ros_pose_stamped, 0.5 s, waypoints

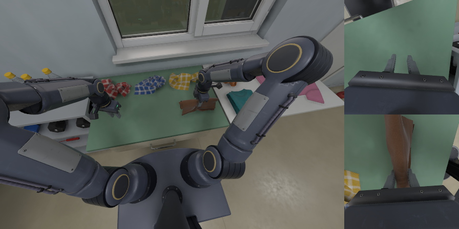R 435 -256 826, 0 0 -100, -100 0 0, 31. L 401 243 872, 0 0 -100, 34 94 0, 30. Base. Head -10 60. Camera 38 -12 1432, 49 -9 -87, -18 -98 0
right_pose: {position: {x: 0.4348, y: -0.2562, z: 0.8263}, orientation: {x: 0.706, y: -0.708, z: 0.000, w: 0.002}}
right_gripper: {position: 0.0311}
left_pose: {position: {x: 0.4014, y: 0.2431, z: 0.8720}, orientation: {x: -0.175, y: -0.985, z: 0.000, w: 0.001}}
left_gripper: {position: 0.0300}
base: {forward: 0.0000, left: 0.0000, turn_left: 0.000}
head: {pan: -0.178, tilt: 1.051}

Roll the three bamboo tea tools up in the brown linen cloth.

right_pose: {position: {x: 0.4301, y: -0.2675, z: 0.8115}, orientation: {x: 0.706, y: -0.708, z: -0.001, w: 0.003}}
right_gripper: {position: 0.0275}
left_pose: {position: {x: 0.4018, y: 0.2442, z: 0.8717}, orientation: {x: -0.175, y: -0.985, z: 0.001, w: 0.001}}
base: {forward: 0.0000, left: -0.0001, turn_left: 0.000}
